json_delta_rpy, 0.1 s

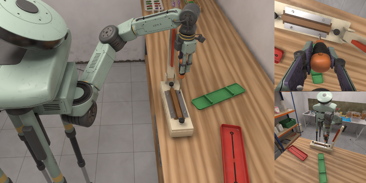R 671 198 237, 0 1 -100, -28 96 0, 31. Base. Camera 438 -662 889, 2 73 -68, 100 -4 -1

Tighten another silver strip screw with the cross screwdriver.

{"arm": {"position": {"x": 0.0, "y": -0.1, "z": 4.0}, "rotation": {"roll": -0.1, "pitch": 0.4, "yaw": 1.5}, "grip": 0.18}}
